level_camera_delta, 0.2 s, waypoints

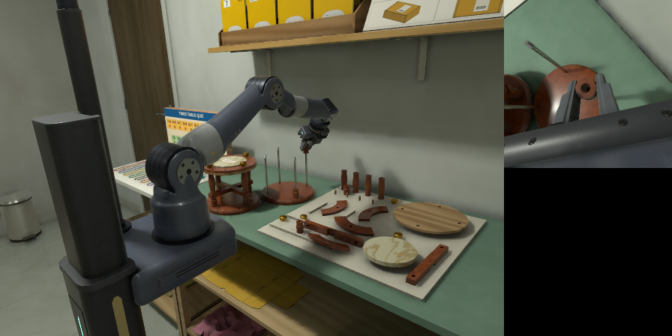R 198 388 1437, -26 76 60, 92 1 39, 23. Base. Camera 583, -2 31 95, 100 7 0

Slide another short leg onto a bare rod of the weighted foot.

R500518500500500500478 B500500500
